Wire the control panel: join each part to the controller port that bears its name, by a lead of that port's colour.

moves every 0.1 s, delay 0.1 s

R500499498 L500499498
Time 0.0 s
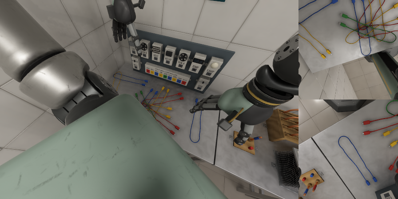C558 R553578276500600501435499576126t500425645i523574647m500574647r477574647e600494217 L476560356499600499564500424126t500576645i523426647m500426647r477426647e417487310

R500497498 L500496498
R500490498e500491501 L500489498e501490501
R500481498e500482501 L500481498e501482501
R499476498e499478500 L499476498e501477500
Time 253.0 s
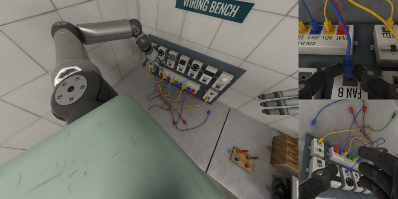C558 R597569288475589538404482479027t500477645i523521646m500521646r477521646e616507183 L512624408538586534430503571009t500514644i523422645m500488645r477422645e419550350

L503498501
L502498502499500501500
L502499501498499501500
L503498501
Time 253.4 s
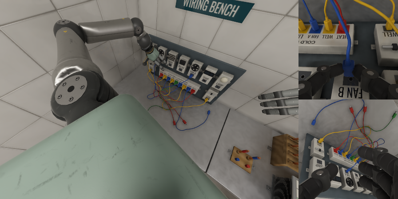C558 R597569288475589538404482479027t500477645i523521646m500521646r477521646e616507183 L513624409536587532430503571009t500514644i523422645m500488645r477422645e422550352

L503498502499500501500t500470482i500501501m500544468
L502498502499500502500t500475487i500504502m500538476r500502500
L503498503t500481491i500506503m500531483r500503501
L503499503t500486494i500504502m500524489
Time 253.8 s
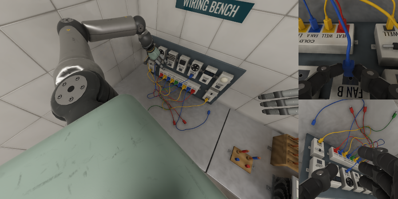C558 R597569288475589538404482479027t500477645i523521646m500521646r477521646e616507183 L514624411535589531429503570009t500514644i523423645m500488645r477422646e424549353

L503499502i500501500
L503499502i500498499m500524488
L503499503i500497498r500499499
L503499503
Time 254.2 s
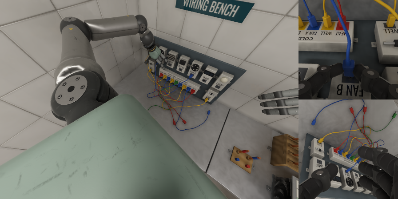C558 R597569288475589538404482479027t500477645i523521646m500521646r477521646e616507183 L516624413534589531429503570010t500515644i523426647m500487646r477425646e427548355

L503499503
L504499503t500481491i500498499m500529484r500498499
L505500504t500478489m500534480
L505500505t500475487m500538476
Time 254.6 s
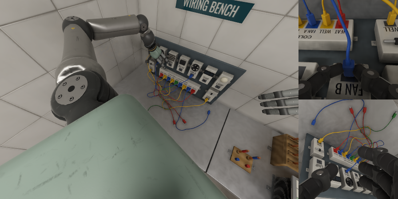C558 R597569288475589538404482479027t500477645i523521646m500521646r477521646e617507184 L517624414534589530429503570009t500515644i523423645m500487646r477424645e429548356

L506500506t500472484m500541471
L507501507t500470482m500545466
L507501507t500468481m500546464
L507501507t500468480m500546465
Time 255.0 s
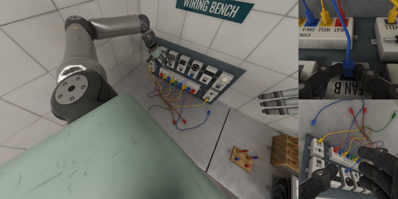C558 R597569289475589538404482479027t500477645i523521646m500521646r477521646e617507184 L518625416534589530429503570008t500514643i523423645m500488645r477422645e431548357

L509501508
L510501510
L511501511
L502501501
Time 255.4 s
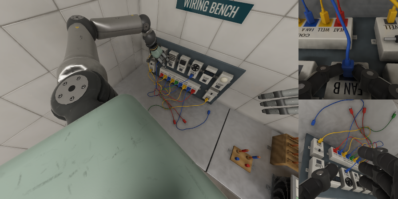C558 R598569289475589538404483478027t500477645i523521646m500521646r477521646e618507186 L519625417534589530429503571008t500513643i523423645m500487645r477422645e433548359

hold
L503501501500500500500
hold
hold
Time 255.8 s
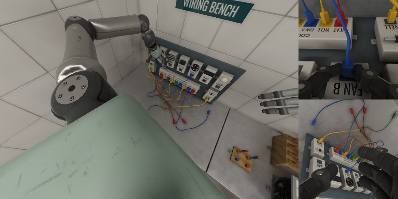C558 R598569289475589538404482479027t500477645i523521646m500521646r477521646e617507184 L517625416534589530429503571008t500513643i523423645m500487645r477422645e430548357

hold
L504501501501500499500
hold
hold
